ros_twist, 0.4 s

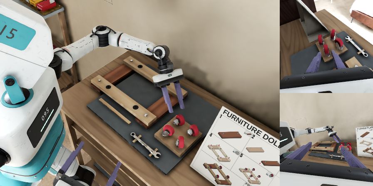R 353 -68 255, 15 99 -7, 94 -16 -29, 128. L 572 323 111, 41 -55 -73, -80 -60 0, 46. Base. Camera 585 -517 1076, -15 67 -73, 98 22 1

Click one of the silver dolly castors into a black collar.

right_twist: {linear: {x: 0.000, y: 0.000, z: 0.000}, angular: {x: 0.00, y: 0.00, z: 0.00}}
right_gripper: {position: 0.128}
left_twist: {linear: {x: 0.029, y: -0.044, z: -0.086}, angular: {x: 0.00, y: 0.00, z: 0.04}}
left_gripper: {position: 0.046}
cmd_vel: {linear: {x: 0.000, y: 0.000}, angular: {z: 0.000}}
